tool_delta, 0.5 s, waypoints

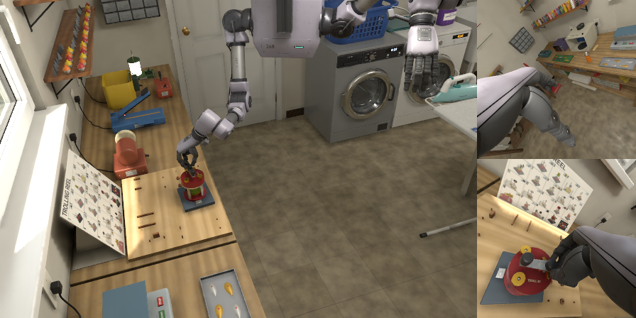R -273 950 1285, 1 100 0, -100 1 2, 10, tips 10 33 123, 22 61 125, 5 54 123, -12 42 56, -28 40 51. L 446 493 1018, 0 100 0, 24 0 97, 96, tips 15 12 123, 26 -105 124, 5 -106 125, -16 -106 122, -40 -102 103. Base. Camera 1127, -4 59 81, 100 7 0

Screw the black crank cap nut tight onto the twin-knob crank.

R503500499499500565490t513518495i499486495m500497499r500501500l500501500 L500499499500500500500 B500500500
